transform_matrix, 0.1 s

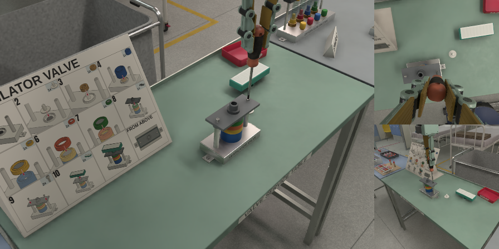R 837 378 288, 0 0 -100, -29 -96 0, 31. Camera 379 1066 736, 53 -54 -66, -71 -70 0
matrix: 0.956 -0.292 0.000 0.837 -0.292 -0.956 0.003 0.378 -0.001 -0.003 -1.000 0.288; gripper: 0.031

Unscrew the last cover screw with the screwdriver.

matrix: 0.996 0.087 -0.002 0.836 0.087 -0.996 0.003 0.377 -0.001 -0.003 -1.000 0.285; gripper: 0.000
